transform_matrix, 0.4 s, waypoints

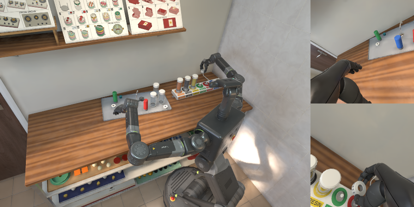R 536 -652 1059, 0 0 -100, 92 -39 0, 32, tips 15 22 124, 24 69 126, 6 69 126, -10 43 56, -22 42 51. L 511 338 1110, 0 0 -100, -100 0 0, 96, tips 15 12 123, 21 -106 124, 4 -106 125, -13 -107 122, -28 -104 102. Base. Camera -251 843 2064, 51 -54 -68, -70 -71 4
right matrix: 0.390 0.921 -0.003 0.536 0.921 -0.390 -0.001 -0.652 -0.002 -0.003 -1.000 1.059; gripper: 0.032; thumb: 0.015 0.022 0.124; index: 0.024 0.069 0.126; middle: 0.006 0.069 0.126; ring: -0.010 0.043 0.056; little: -0.022 0.042 0.051
left matrix: 0.000 -1.000 -0.002 0.511 -1.000 0.000 0.002 0.338 -0.002 0.002 -1.000 1.110; gripper: 0.096; thumb: 0.015 0.012 0.123; index: 0.021 -0.106 0.124; middle: 0.004 -0.106 0.125; ring: -0.013 -0.107 0.122; little: -0.028 -0.104 0.102
base: 0.000 0.000 0.000

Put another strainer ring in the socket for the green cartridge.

right matrix: 0.390 0.921 -0.004 0.535 0.921 -0.390 0.000 -0.653 -0.001 -0.004 -1.000 0.945; gripper: 0.017; thumb: 0.017 0.039 0.120; index: 0.023 0.059 0.123; middle: 0.006 0.061 0.123; ring: -0.010 0.044 0.056; little: -0.021 0.042 0.051
left matrix: 0.001 -1.000 -0.002 0.511 -1.000 -0.001 0.002 0.338 -0.002 0.002 -1.000 1.110
